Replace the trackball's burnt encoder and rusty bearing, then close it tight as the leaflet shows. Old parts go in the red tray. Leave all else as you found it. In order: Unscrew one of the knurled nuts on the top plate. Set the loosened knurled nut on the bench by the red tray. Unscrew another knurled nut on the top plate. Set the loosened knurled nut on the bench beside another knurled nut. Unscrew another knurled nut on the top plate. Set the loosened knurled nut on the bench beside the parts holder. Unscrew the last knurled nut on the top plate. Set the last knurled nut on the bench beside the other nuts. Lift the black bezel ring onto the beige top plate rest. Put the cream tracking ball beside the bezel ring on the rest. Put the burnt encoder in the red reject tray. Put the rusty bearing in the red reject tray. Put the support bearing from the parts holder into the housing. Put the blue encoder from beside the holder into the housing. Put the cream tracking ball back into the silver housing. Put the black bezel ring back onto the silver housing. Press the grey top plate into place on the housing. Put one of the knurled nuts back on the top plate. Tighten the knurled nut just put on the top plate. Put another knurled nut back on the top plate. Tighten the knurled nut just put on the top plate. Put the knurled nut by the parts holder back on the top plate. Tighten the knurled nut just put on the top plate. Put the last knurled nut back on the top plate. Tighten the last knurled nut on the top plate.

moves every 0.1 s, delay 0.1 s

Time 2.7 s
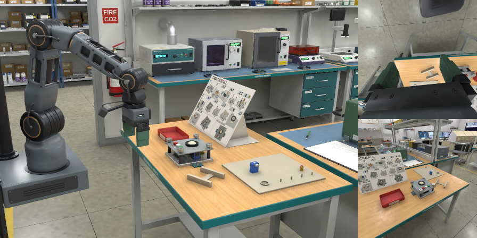C518 R467610535499600500450500587094e394528564

hold
B502500504
B508500514
B516500528
B523501541
R501500501 B529501553
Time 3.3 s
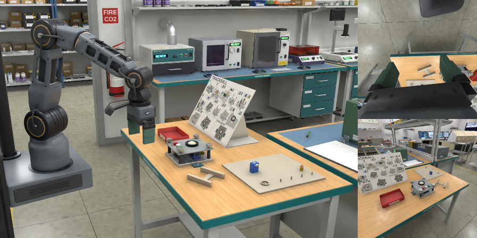C518 R472610543499600500446500584094e396528567

B534502561
B538502568
R500500501 B542503574
B543503576
R500500501 B543503575
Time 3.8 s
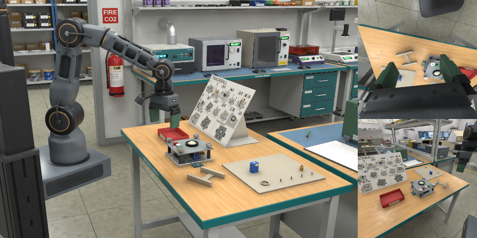C518 R489610582499600500427500568094e410528585

B541503570
B537502564
B534502557
B528502548
B521501536
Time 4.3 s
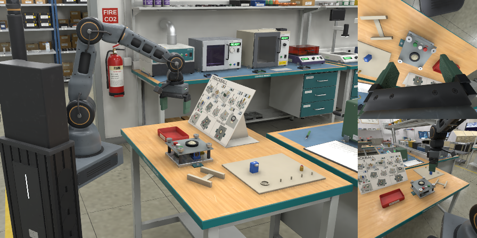C518 R497610623499600500412500548094e419528607

B512501521
R500500498 B505501508
R500500498
hold
hold
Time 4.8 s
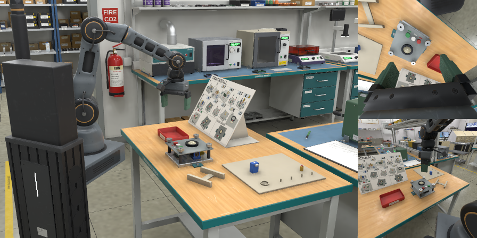C518 R497610632499600500410500543094e421528615

hold
R505507505500522500460 B500500500
R511513510500545500460
R513516512500554500460
R512516512501554500500
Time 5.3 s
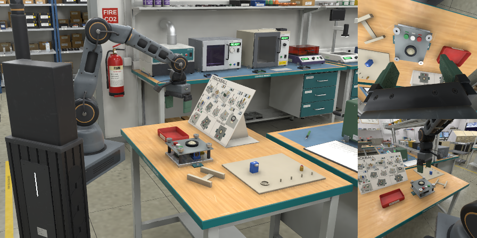C518 R500614635499600500436500577090e424529616

R512516512501554500460
R513516512500555500460
R513515512500555500500
R512515512500554500500
R513516512500555499500
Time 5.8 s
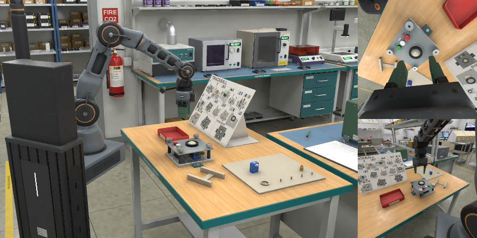C518 R507622642499600500532500595046e434532619

R513516512500555499500
R512516512501554500500
R513516513501555500500
R513516512500555500500
R512516512500555500500
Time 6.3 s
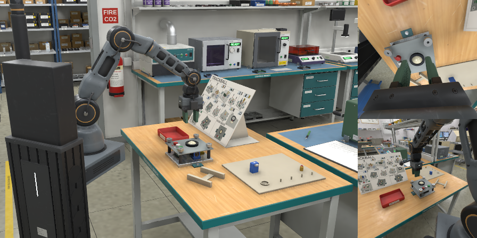C518 R514631648500600500598500521036e444537624

R512516512500555500500
R512517512500553500500
R509520509500541499500
R506521506501528499500
R503513503501515500500
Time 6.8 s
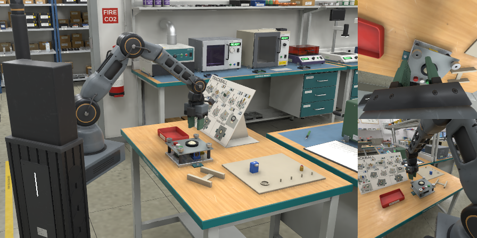C518 R519641654500600500577500437036e453544629

R501504501500505500500
hold
hold
R500506500
R500512500
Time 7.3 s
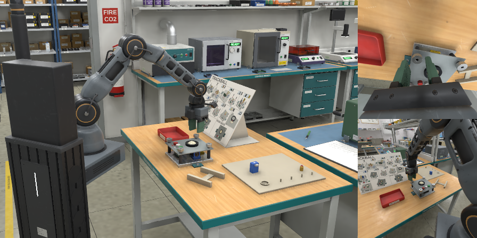C518 R520644655500600500572500430036e454546629

R500515500
R500513500500500500479
R499507500
R500502500
R500500500
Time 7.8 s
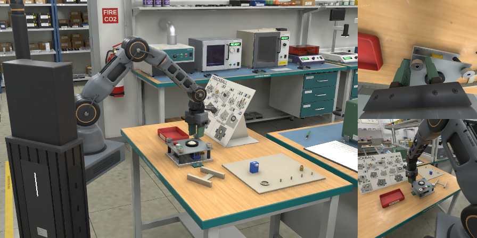C518 R520650655500600500572500430036e457548630

hold
hold
hold
hold
R500500500500496500500
R500500500500476500500
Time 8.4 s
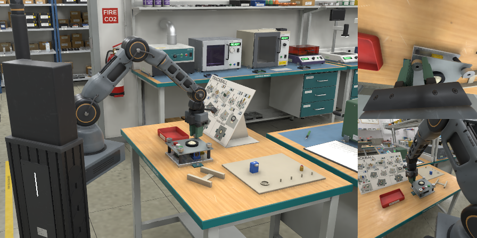C518 R520650655500600500572500430023e457548630

R500500500500455500500
R500500500500446500500
R500500500500444500500
R500500500500443499500
R500500500500444499500
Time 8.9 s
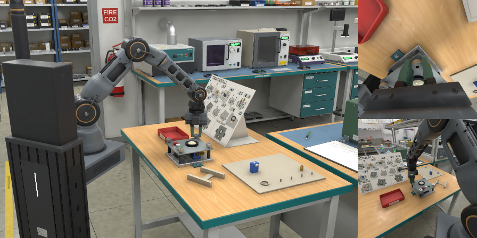C518 R520650655500600500600500500023e457548630

R500500500500444499500
R500500500499444499500
R500500500499444499500
R500500500500443500500
R500500500500443500500
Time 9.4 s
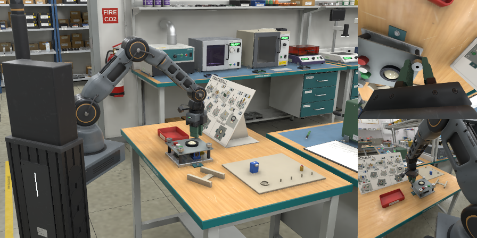C518 R520650655500600500559500581023e457548631

R500500500500443500500
R500500500499444500500
R500500500499444500500
R500500500499444500500
R500500500499444499500
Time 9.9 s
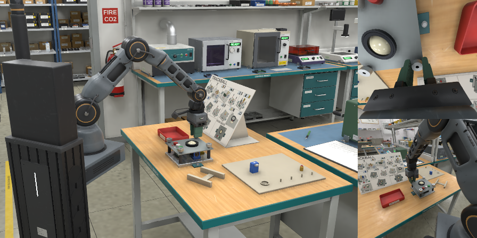C518 R520650655500600500449500586023e457548630

R500500500500443499500
R500500500500444499500
R500500500499444499500
R500500500499444499500
R500500500500443499500
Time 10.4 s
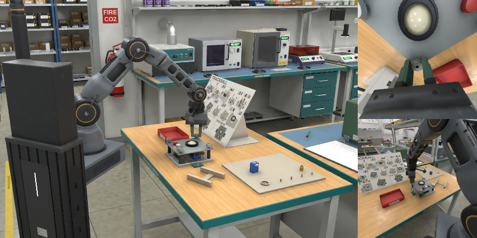C518 R520650655500600500400500498023e457548630

R500500500500443500500
R500500500500444500500
R500500500500444499500
R500500500500443499500
R500500500500448499510
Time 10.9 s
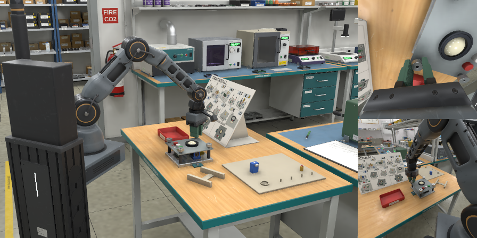C518 R520650655500600500453500412023e457548630

R500500500500467500509
R500500500500488500500
hold
hold
hold
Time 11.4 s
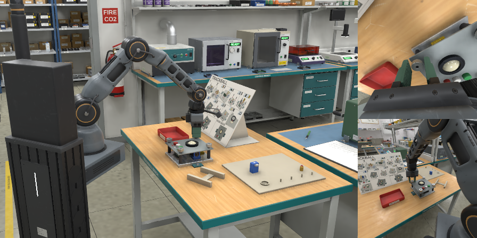C518 R520650655500600500503500400032e457548630

hold
hold
R500500500500524500500
R500500500500547500500
R500500500500556500500
R500500500500557500500
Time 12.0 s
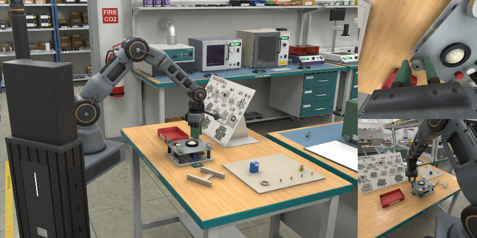C518 R520650655500600500459500409032e457548630

R500500500500557500500
R500500500500556500500
R500500500500557500500
R500500500501556500500
R500500500501556500500
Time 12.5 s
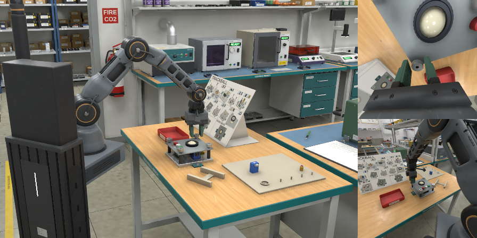C518 R520650655500600500400500492032e457548631

R500500500500556501500
R500500500500556501500
R500500500500556500500
R500500500500557500500
R500500500501557500500
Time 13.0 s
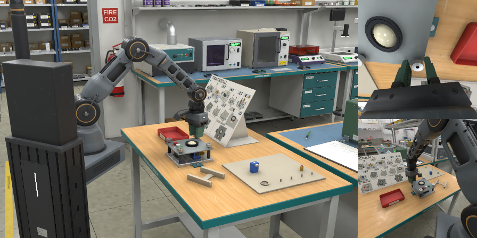C518 R520650655500600500443500582032e457548631

R500500500501556500500
R500500500500556500500
R500500500500556500500
R500500500500557500500
R500500500501556500500
